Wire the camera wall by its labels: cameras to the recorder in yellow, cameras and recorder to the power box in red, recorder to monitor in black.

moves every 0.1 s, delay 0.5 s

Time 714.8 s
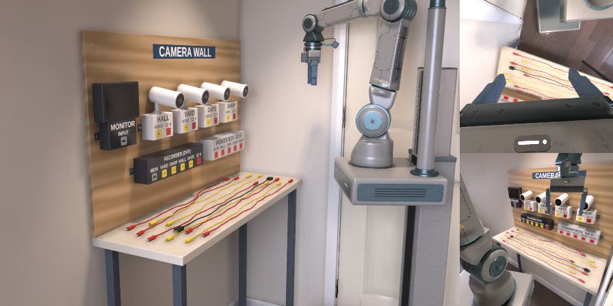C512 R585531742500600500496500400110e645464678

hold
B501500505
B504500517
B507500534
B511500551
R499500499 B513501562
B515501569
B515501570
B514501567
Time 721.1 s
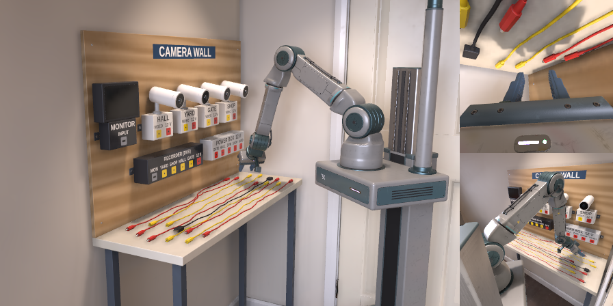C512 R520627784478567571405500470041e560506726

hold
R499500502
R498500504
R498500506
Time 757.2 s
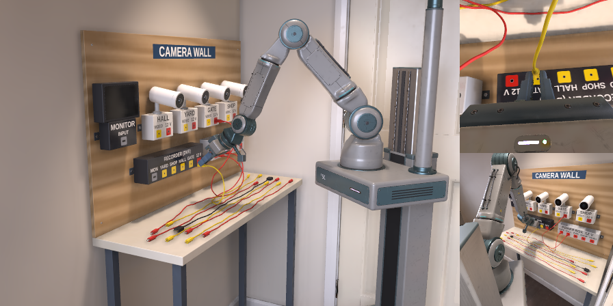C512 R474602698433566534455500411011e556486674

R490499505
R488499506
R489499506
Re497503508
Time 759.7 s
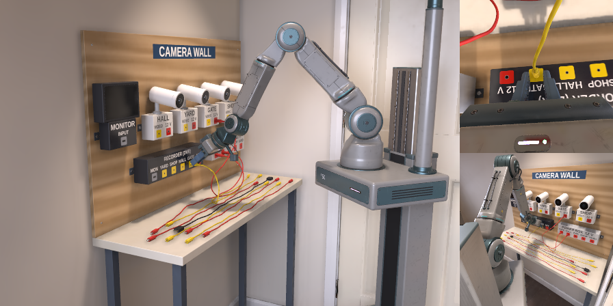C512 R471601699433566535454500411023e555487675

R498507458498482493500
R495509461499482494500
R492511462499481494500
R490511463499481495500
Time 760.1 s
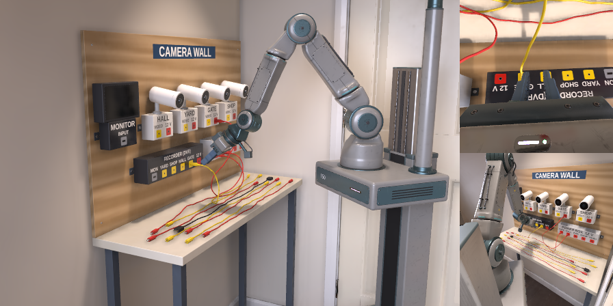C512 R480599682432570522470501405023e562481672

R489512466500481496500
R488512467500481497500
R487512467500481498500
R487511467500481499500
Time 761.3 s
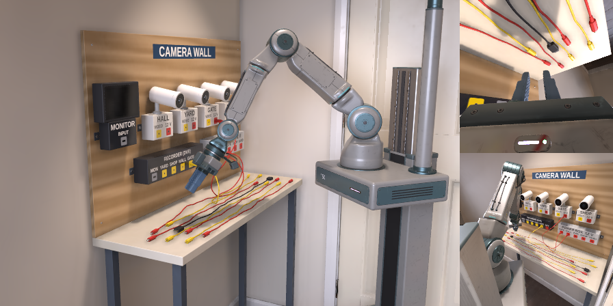C512 R467613635447579469551501414023e545498681

R475520477494482504500
R471520487494483504500
R469517500495487503500e490563517
R471512508497492502500
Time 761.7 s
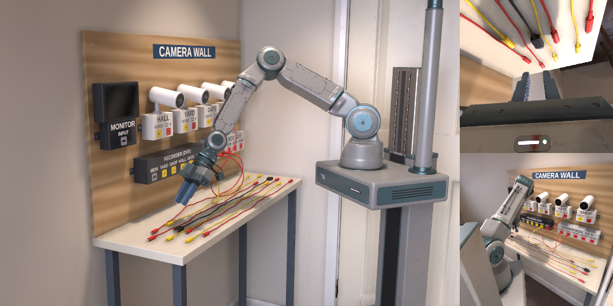C512 R460620622454575452573500432023e535515691

R482506508498496501500
hold
hold
hold
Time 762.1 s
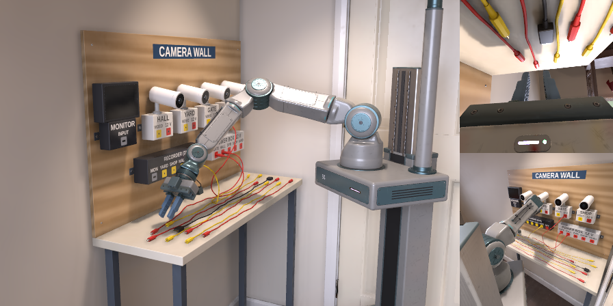C512 R448628617464568436587500451023e528543700

hold
hold
R498509496500499500500
R497518494
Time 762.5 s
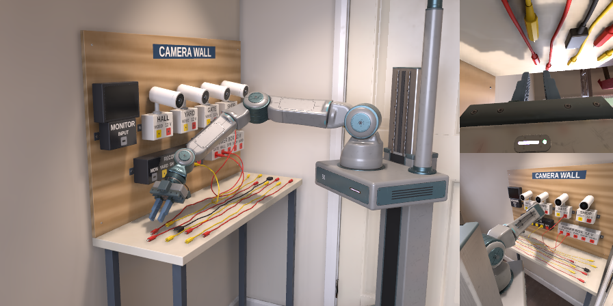C512 R444630619466567434589500455023e528550701

R498520495500499500500
R499515498
R500508500
hold
hold
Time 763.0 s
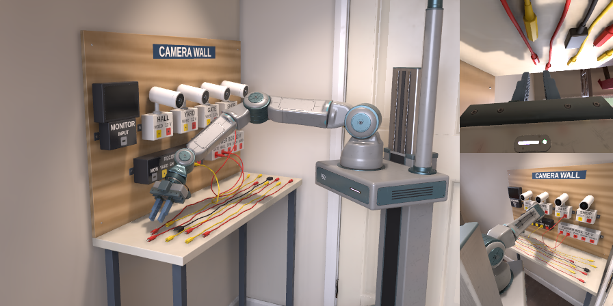C512 R443632618467567433589500455023e527554699

R500500500500500500477
hold
hold
hold
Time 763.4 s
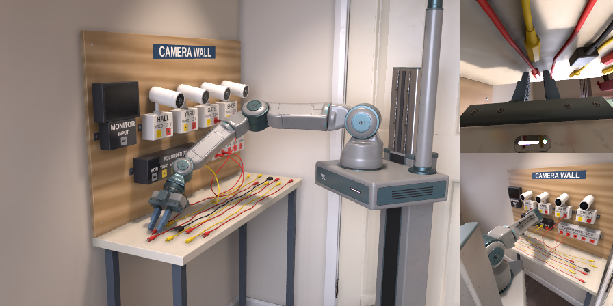C512 R443638617467567433590500456023e526557699

hold
hold
R511485495500501500500
R521471491499503500500
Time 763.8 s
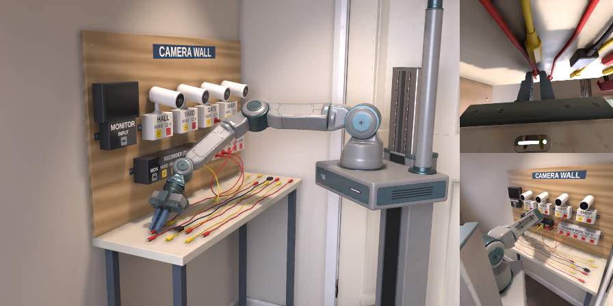C512 R443638617467567433590500456011e526557699

R529462490496507499500
R532462490493512497500
R529458491491515497500
R524455493491515497500
R520455494491515497500
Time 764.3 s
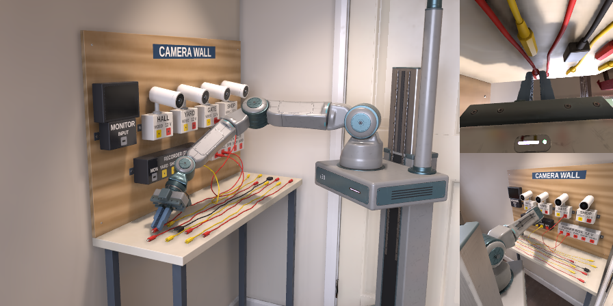C512 R447632615465566434589500454011e527549700

R517456495491516497500
R516457495491516497500
R516458496491515497500
R516460497490515497500
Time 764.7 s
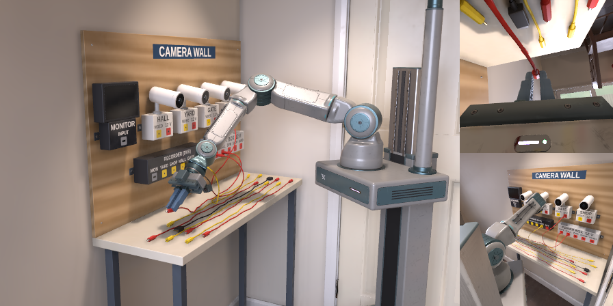C512 R459614611454560434577490437011e533529704

R517460499490516497500
R518463505491516497500
R519465510491516497500
R520471519491516497500e527475507
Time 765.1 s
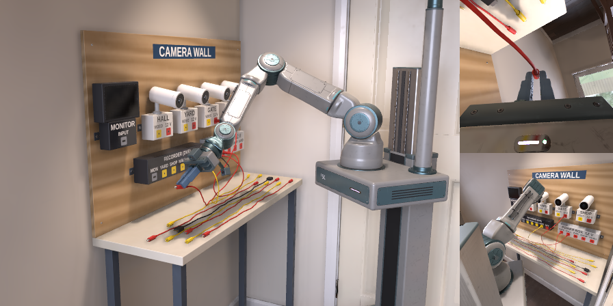C512 R467595609442554439560478423011e541511702

R521477527491516497500e527480513
R520484533491516497500e526485517
R518490537491516497500
R513494540491516497500
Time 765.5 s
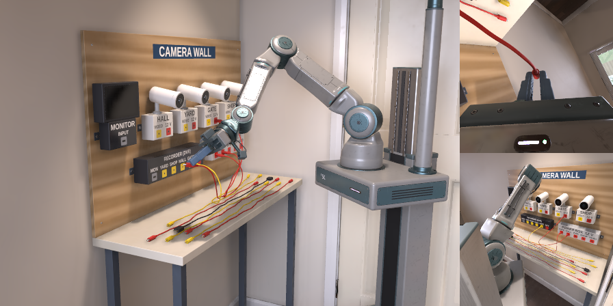C512 R475579611430549447539464415011e551497700

R507495543491516498500
R499495545491516498500
R489496546491516497500e515501520
R479496544491516497500e509505517
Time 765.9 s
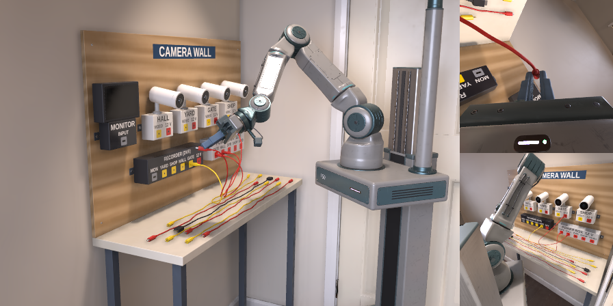C512 R483572624421546459516451414011e563489707

R470497542491516497500e503506512
R464497540491515497500e498506507
R462497538492515497500e494506504
R466498534494512498500
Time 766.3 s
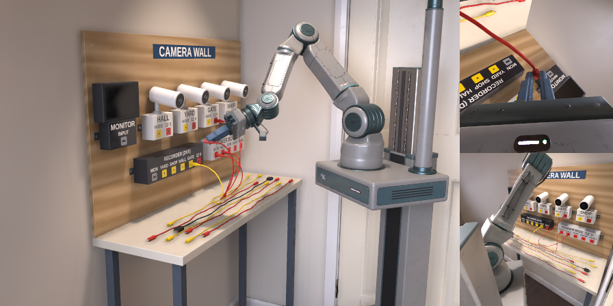C512 R483570644415545473494439421011e571488716

R473498527496508499500
R485498515
R495499505
hold
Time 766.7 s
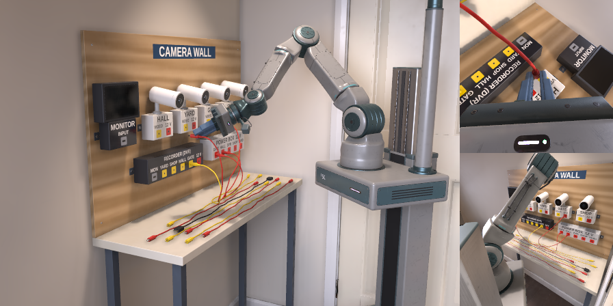C512 R469568661412546486474430433011e571491720

hold
hold
R494499503
R487499507
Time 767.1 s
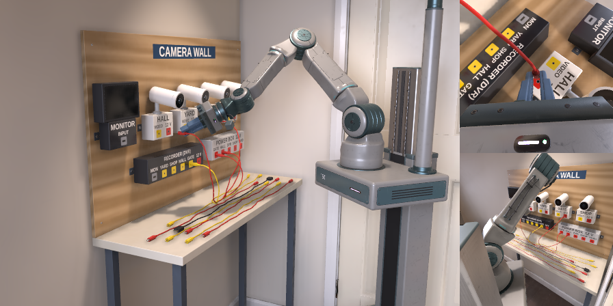C512 R461568669412546491469428438011e569492720

R486499508
R488500507500501500500
R491499504
R492500504
R492500505
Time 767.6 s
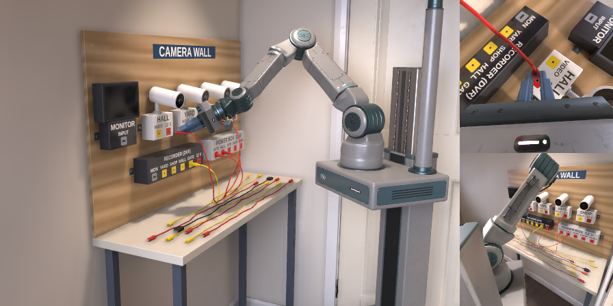C512 R458567670412546491469428438011e568493720

R492500504
R490499505
R488499507
R489499507
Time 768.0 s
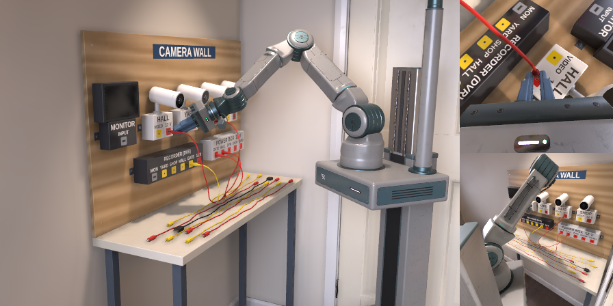C512 R454567672412546492468428438011e567494720

hold
hold
R493499505
R497499502
